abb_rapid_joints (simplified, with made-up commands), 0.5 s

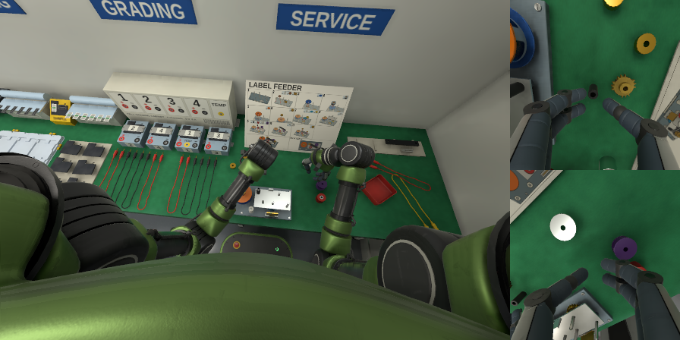R joints 8 -6 127 37 -100 127, 425 -201 85, -1 1 -100, -52 -85 0, 17, tips 0 -18 145, 12 17 146, -12 17 146. L joints -35 0 115 -22 -81 -148, 451 10 56, 0 0 -100, 100 0 0, 22, tips 0 19 145, 12 -20 146, -12 -20 146. Torso joints 602. Base. Camera 93 5 785, 42 4 -91, 10 -100 0
T_ROB_R: MoveAbsJ [7.6,-6.2,126.9,36.9,-99.9,127.3], v10, fine, tool0;
T_ROB_R: g_MoveTo 17.3;
T_ROB_R: Set_thumb [0.0,-17.8,145.1];
T_ROB_R: Set_index [11.5,16.5,146.3];
T_ROB_R: Set_middle [-11.5,16.7,146.5];
T_ROB_L: MoveAbsJ [-35.1,0.3,114.9,-21.8,-81.4,-148.1], v10, fine, tool0;
T_ROB_L: g_MoveTo 21.8;
T_ROB_L: Set_thumb [0.0,19.1,144.9];
T_ROB_L: Set_index [11.5,-19.9,146.4];
T_ROB_L: Set_middle [-11.5,-19.7,146.1];
Set_torso [601.8];
Set_base [0.0,0.0,0.0];

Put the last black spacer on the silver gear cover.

T_ROB_R: MoveAbsJ [7.3,-6.2,127.0,36.5,-99.7,127.4], v10, fine, tool0;
T_ROB_R: g_MoveTo 16.9;
T_ROB_R: Set_thumb [0.0,-17.9,145.1];
T_ROB_R: Set_index [11.5,15.8,146.3];
T_ROB_R: Set_middle [-11.5,16.3,146.4];
T_ROB_L: g_MoveTo 24.6;
T_ROB_L: Set_thumb [0.0,21.4,145.2];
T_ROB_L: Set_index [11.5,-20.4,147.1];
T_ROB_L: Set_middle [-11.5,-20.2,146.4];
Set_base [-0.1,0.0,0.0];
